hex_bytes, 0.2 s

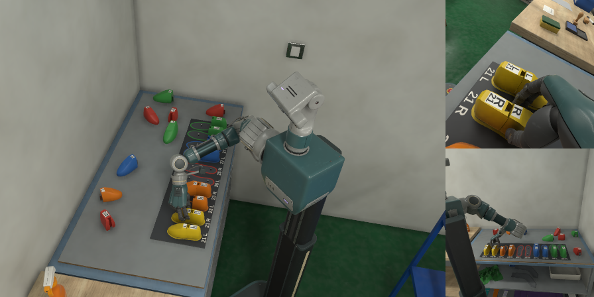R -54 1460 1154, 24 97 -3, -17 1 -99, 34, tips 15 20 124, 25 67 125, 7 72 126, -10 43 56, -22 42 51. Base. Camera 1519, 5 68 73, 100 -7 0

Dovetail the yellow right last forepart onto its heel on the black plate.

82E8066F68008008009EE7FF7E580280380C80080181D801800800800800800800800800800
